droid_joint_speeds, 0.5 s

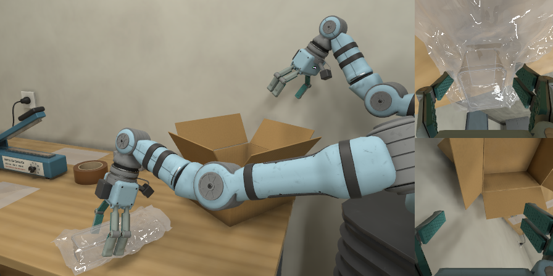R joints 89 -21 56 6 -113 13, 566 16 311, 44 29 -85, -25 95 19, 120. L joints 57 39 43 -1 -100 71, 424 601 32, -11 36 -93, -97 -25 2, 98. Torso joints 237. Camera -225 635 449, 88 -39 -28, -41 -91 1

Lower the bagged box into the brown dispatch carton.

[0.00, 0.00, 0.01, 0.00, 0.00, 0.00, 0.00, 0.00, 0.00, 0.05, 0.00, -0.05, 0.00, 0.33, 0.000]
